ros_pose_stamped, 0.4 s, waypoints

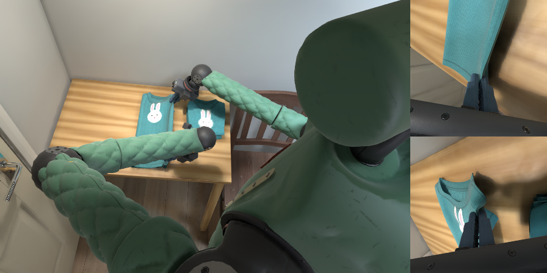R 702 -368 48, 42 33 -84, -66 -52 -54, 4. L 519 -137 48, 48 38 -79, -62 -49 -61, 4. Base. Camera 124 298 1139, 27 -47 -84, -77 -63 11
right_pose: {position: {x: 0.7023, y: -0.3676, z: 0.0478}, orientation: {x: -0.865, y: 0.418, z: -0.120, w: 0.251}}
right_gripper: {position: 0.0037}
left_pose: {position: {x: 0.5186, y: -0.1374, z: 0.0476}, orientation: {x: -0.853, y: 0.411, z: -0.139, w: 0.291}}
left_gripper: {position: 0.0037}
base: {forward: 0.0000, left: 0.0000, turn_left: 0.000}

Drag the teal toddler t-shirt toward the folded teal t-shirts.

right_pose: {position: {x: 0.6878, y: -0.3791, z: 0.0299}, orientation: {x: -0.858, y: 0.415, z: -0.132, w: 0.271}}
right_gripper: {position: 0.0001}
left_pose: {position: {x: 0.5048, y: -0.1494, z: 0.0301}, orientation: {x: -0.841, y: 0.406, z: -0.155, w: 0.321}}
left_gripper: {position: 0.0005}
base: {forward: 0.0000, left: 0.0001, turn_left: 0.001}
